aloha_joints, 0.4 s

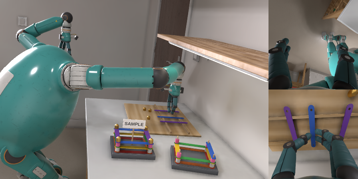R joints 112 67 -74 78 96 -91 -26, 611 -278 57, 0 0 -100, 47 88 0, 8, tips 0 -13 146, 12 12 146, -12 12 147. L joints 138 128 -68 130 -52 115 -48, 264 390 236, 0 -1 -100, 0 -100 1, 126, tips 0 75 145, 12 -74 147, -12 -74 147. Torso joints 353. Base. Camera -450 -1351 537, 58 78 -25, 82 -57 11
[2.408, 2.226, -1.184, 2.275, -0.906, 2.011, -0.845, 1.00, 0.000, 0.075, 0.145, 0.012, -0.074, 0.147, -0.012, -0.074, 0.147, 1.946, 1.178, -1.295, 1.353, 1.674, -1.585, -0.462, 0.07, 0.000, -0.013, 0.146, 0.012, 0.012, 0.146, -0.012, 0.012, 0.147, 0.353, 0.000, 0.000, 0.000]

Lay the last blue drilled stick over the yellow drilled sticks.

[2.408, 2.226, -1.183, 2.274, -0.905, 2.012, -0.845, 1.00, 0.000, 0.075, 0.145, 0.012, -0.074, 0.147, -0.012, -0.074, 0.147, 1.937, 1.181, -1.330, 1.370, 1.677, -1.542, -0.453, 0.07, 0.000, -0.014, 0.146, 0.012, 0.012, 0.146, -0.012, 0.012, 0.147, 0.352, 0.000, 0.000, 0.000]
